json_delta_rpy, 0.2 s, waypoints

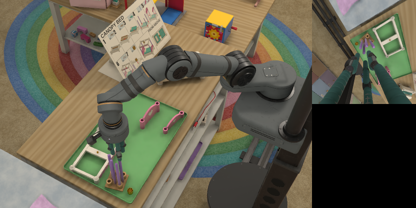R 470 467 244, -1 0 -100, 97 25 -1, 28. Base. Camera -32 1059 1496, 31 -54 -78, -87 -49 -1

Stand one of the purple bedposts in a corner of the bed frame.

{"arm": {"position": {"x": -0.1, "y": -0.1, "z": -22.5}, "rotation": {"roll": 0.6, "pitch": -0.1, "yaw": 0.0}}}
